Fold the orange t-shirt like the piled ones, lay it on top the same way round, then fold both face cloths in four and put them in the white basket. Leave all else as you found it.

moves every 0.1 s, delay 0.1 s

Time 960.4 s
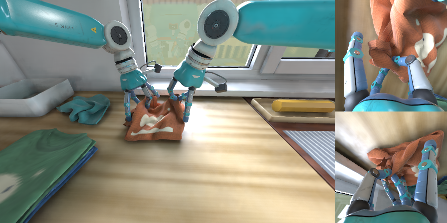C535 R509547337471591529406480471000t500493621i585500618m500507620r425500622e590498291 L480557342529595493579472445005t500511621i577500622m500492619r424500622e414488297 E500535

R499495493511499498500 L500497497504500500500
R499495494511499498500 L500497498503500500500
R499495493511499497500 L501496497503500499500
R498495493511499497500 L500496497504500499500m500521485
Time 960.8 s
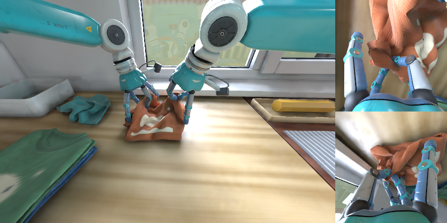C535 R509545335474587543406488467000t500493621i585500618m500507620r425500622e591498290 L480556341529596498579475444005t500511621i577500622m500492619r424500622e412487297 E500535

R498496493511499498500 L500497497504500500500
R499497493509500498500 L500497497503500500500
R500498494508500498500 L501497497502500500500
R499498495506499499500 L500497498502500500500
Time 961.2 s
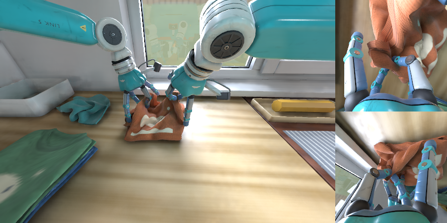C535 R508544333477580555406497465000t500493621i585500618m500507620r425500622e591499290 L480555340530595503579477443005t500511621i577500622m500492619r424500622e409486296 E500535

R499498496505499499500 L500497499502500500500
hold
R500498499 L499499499
hold
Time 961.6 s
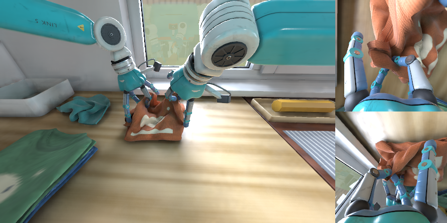C535 R508544332478577559407500464000t500493621i585500618m500507620r425500622e591500289 L481555340530595505579479442005t500511621i577500622m500492619r424500622e408485296 E500535

hold
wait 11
R500499501
R501499503 L500499500
R501500505 L500500500499500500500
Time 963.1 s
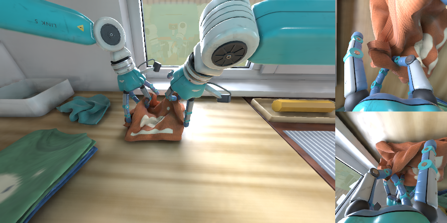C535 R508544333478577559407500464000t500493621i585500618m500507620r425500622e592500290 L480555340530595505579478442005t500511621i577500622m500492619r424500622e408485296 E500535

R502501507 L500501500
R502502508501501500500 L500501501499500500500
R502502508 L500501501498500500500
R501503508 L500501501498500500500
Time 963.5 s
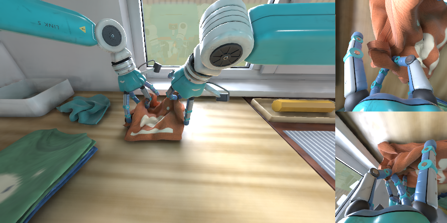C535 R509545336478577560406500465000t500493621i585500618m500507620r425500622e592500290 L480556341530595504579478443005t500511621i577500622m500492619r424500622e409486296 E500535

R501504507499500500500 L500501501498500500500
R501505507496501499500 L501501501497500500500
R501506507494501499500 L500501501496500500500
R501507506494501499500 L500501501496500500500
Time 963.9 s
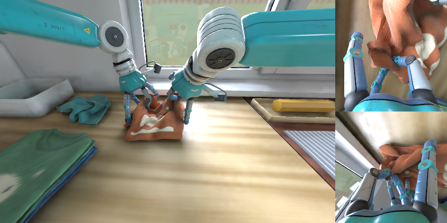C535 R510547339479579558406500466000t500493621i585500618m500507620r425500622e591500290 L480557342530596500579475443005t500511621i577500622m500492619r424500622e411487297 E500535

R501508505493500499500 L500501501496500500500
R500508505493500499500 L500501501496500500500
R501507505493501499500 L500501501496500500500
R501506504492501499500 L500501500496500500500
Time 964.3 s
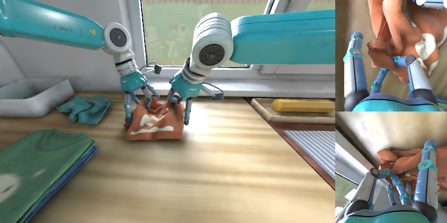C535 R510552342480585550406498467000t500493621i585500618m500507620r425500622e588500291 L480558342530595494579472445005t500511621i577500622m500492619r424500622e414489297 E500535

R500506503490500499500 L500500500496500500500
R500506503490499499500 L500500501497500501500
R501505503490499498500 L501500501497500500500
R501505502489500498500 L500500500497500500500
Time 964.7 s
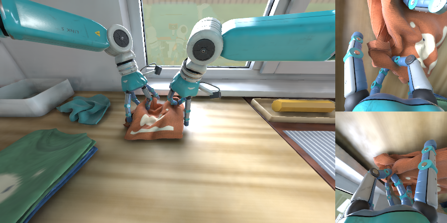C535 R510555343482591537406494467000t500493621i585500618m500507620r425500622e585499292 L480559343529595488579469447005t500511621i577500622m500492619r424500622e417490297 E500535

R500505502489500498500 L499500500497500500500
R501504502491500498500 L500500500497500500500
R501503502493500499500 L501499500497500500500
R501503501494500499500
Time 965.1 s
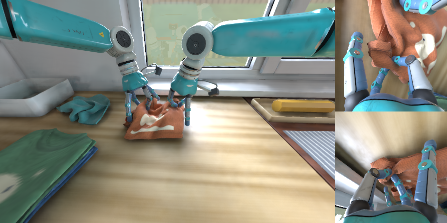C535 R511558344484596522406492468000t500493621i585500618m500507620r425500622e580498293 L480559343529594483579467448005t500511621i577500622m500493619r424500622e420490297 E500535

R500502499495499499500 L500499499499500500500
hold
hold
hold
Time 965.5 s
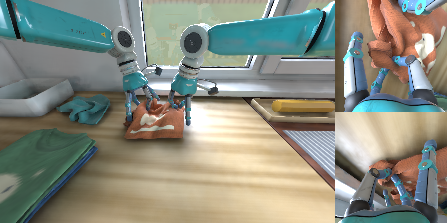C535 R511559344485598515406490468000t500493621i585500618m500507620r425500622e577498293 L480559343529594481579465449005t500511621i577500622m500493619r424500622e421491298 E500535

hold
hold
R501498501498500499500
R502498501495499499500t500514491m500482488
R502498501494499498500t500511493m500486491
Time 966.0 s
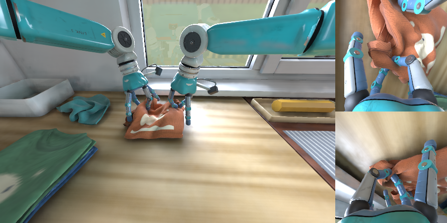C535 R511559344485598513406490468000t500493621i585500618m500507620r425500622e577498294 L480559343529594482579466449005t500511621i577500622m500493619r424500622e421491298 E500535

R503498501495499498500t500510494m500488493
R503497501495499499500t500506496i503500498m500492495r494500498
R502497500496499499500t500498500i504500497m500501501r485500492
R502497500498499499500t500492502i509500493m500508503r485500491
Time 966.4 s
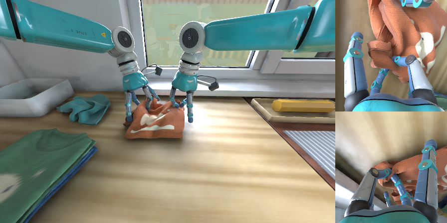C535 R512559345487599505406489467001t500493621i586500617m500507620r422500620e573497294 L480559343529594482579466449005t500511621i577500622m500493619r424500622e421491298 E500535

R503498501t500491501m500509503r485500489
R503498501t500491501i507500494m500511502
R503497500t500496500i505500495m500506501
R502497500t500496500i503500497m500506500
